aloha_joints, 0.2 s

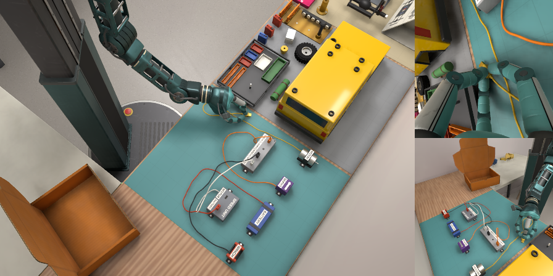R joints 27 -9 65 -33 37 -154, 452 -107 823, 74 -10 -67, -66 9 -74, 5, tips 0 -1 151, 14 8 152, -13 8 152. Torso joints 811. Base. Camera 318 -731 2056, 0 39 -92, 100 -1 0
[0.465, -0.164, 1.127, -0.569, 0.652, -2.685, 0.04, 0.000, -0.001, 0.151, 0.014, 0.008, 0.152, -0.013, 0.008, 0.152, 0.811, 0.000, 0.000, 0.000]

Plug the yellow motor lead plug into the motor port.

[0.466, -0.195, 1.218, -0.615, 0.604, -2.627, 0.00, 0.000, 0.003, 0.148, 0.006, 0.003, 0.147, -0.005, 0.002, 0.148, 0.811, 0.000, 0.000, 0.000]
